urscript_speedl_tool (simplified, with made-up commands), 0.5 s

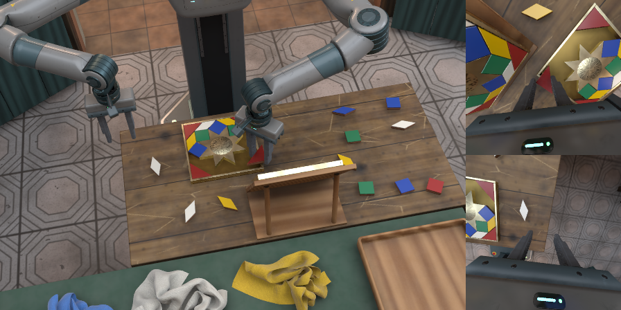R -388 1351 1069, 0 100 0, -98 0 -18, 57. L 6 1418 1032, 1 100 0, -84 1 55, 40. Base. Camera 1471, -4 81 59, 100 5 0

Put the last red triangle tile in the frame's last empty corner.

right: speedl(in_tool([0.000, 0.000, 0.000, 0.00, 0.00, 0.00]), a=5)
right: rq_move(142)
left: speedl(in_tool([0.011, 0.012, 0.009, 0.00, -0.01, 0.04]), a=5)
left: rq_move(184)
set_base([0.000, 0.000, 0.000])
